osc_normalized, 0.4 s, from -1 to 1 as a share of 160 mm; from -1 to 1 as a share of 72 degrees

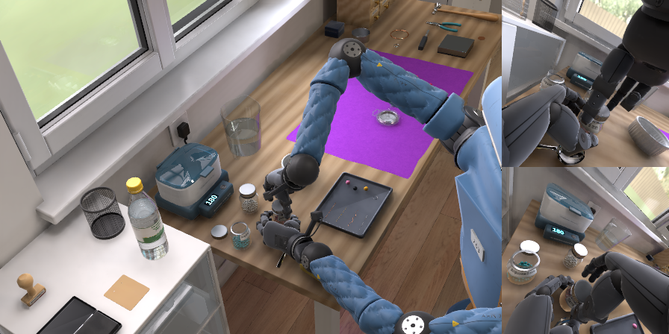R 552 -345 823, 0 0 -100, 21 -98 0, 57, tips 17 10 123, 27 84 125, 6 84 124, -13 41 67. L 554 -338 779, -31 -84 -44, -94 34 0, 43, tips 17 -17 123, 26 -76 125, 6 -76 125, -14 -43 57. Camera 735 634 1847, -9 -74 -66, -97 21 -10

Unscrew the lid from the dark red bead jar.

[-0.002, 0.002, 0.001, 0.000, 0.000, 0.000, 0.37, 0.000, 0.087, 0.000, -0.010, -0.093, 0.001, 0.000, -0.089, 0.002, 0.000, 0.000, 0.000, 0.000, 0.000, 0.000, 0.000, 0.000, 0.000, 0.42, 0.000, 0.000, 0.000, 0.000, 0.000, 0.000, 0.000, 0.000, 0.000, 0.000, 0.000, 0.000]
